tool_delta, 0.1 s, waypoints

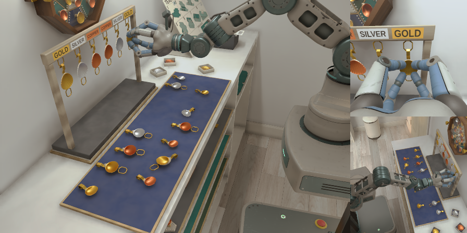R -162 398 1084, -94 1 34, 24 72 65, 24, tips 0 -22 156, 22 0 155, 0 21 155, -22 0 155. Base. Camera 631, -1 57 82, 100 2 0

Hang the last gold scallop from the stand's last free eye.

R499501500500500500507t500495502i504500502m500506502r495500502 B500500500
